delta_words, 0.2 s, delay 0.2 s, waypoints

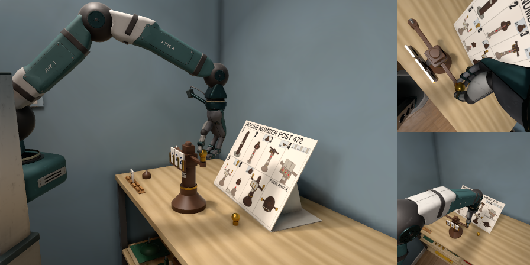R 17 239 896, -45 80 -40, 60 60 53, 19, tips 14 27 124, 24 60 125, 6 61 125. Base. Camera 1278, 0 19 98, 100 0 0

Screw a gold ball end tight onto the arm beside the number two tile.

R right 1 near 2 cw 29 close 15t502511497i499496499m500496499 B501500500
